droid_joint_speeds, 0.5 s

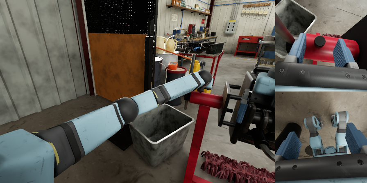R joints 105 18 -84 98 -74 98 -97, 511 -3 1033, 0 0 -100, 0 -100 0, 94. L joints 76 16 -57 49 21 -57 46, 953 254 920, 83 18 -53, 21 -98 -1, 58. Torso joints 117. Camera 138 59 1222, 70 58 -41, 64 -77 0

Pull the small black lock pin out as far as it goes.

[0.00, 0.00, 0.00, 0.00, 0.00, 0.00, 0.00, 0.00, 0.06, -0.15, 0.01, -0.39, 0.02, 0.22, -0.10, 0.38, 0.000]
